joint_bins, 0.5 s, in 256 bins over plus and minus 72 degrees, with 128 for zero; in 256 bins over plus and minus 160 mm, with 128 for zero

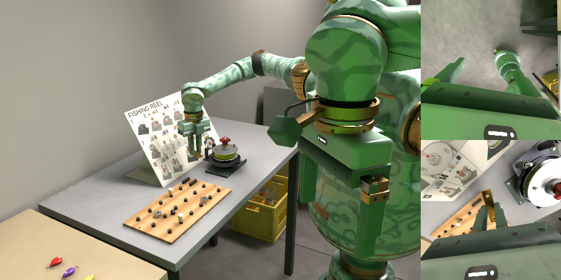R joints 75 92 -85 106 -119 88 63, 348 -516 115, 0 0 -100, -97 -25 0, 17. L joints -3 132 18 105 164 -102 55, 391 372 401, 0 0 -100, 0 -100 0, 110. Torso joints 366. Base. Camera 639 707 670, -25 -89 -38, -96 29 -4

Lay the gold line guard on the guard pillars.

139 137 118 127 130 130 152 17 128 128 128 128 128 128 128 255 127 128 128 128
